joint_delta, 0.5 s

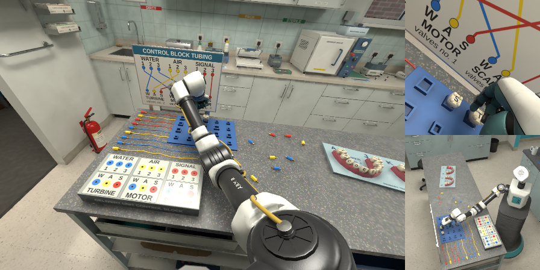R joints 56 30 69 -4 -93 30, 581 -557 966, -7 -6 -100, 61 -79 0, 29, tips 15 16 124, 15 77 126, 6 43 74, -10 40 66, -22 40 60. Torso joints 276. Base. Head -46 35. Camera 104 -65 1385, 51 -58 -63, -71 -70 7

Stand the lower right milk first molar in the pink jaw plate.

R502497497497501500499t500500500i500500499m500501500r500501500l500500500 B505504505
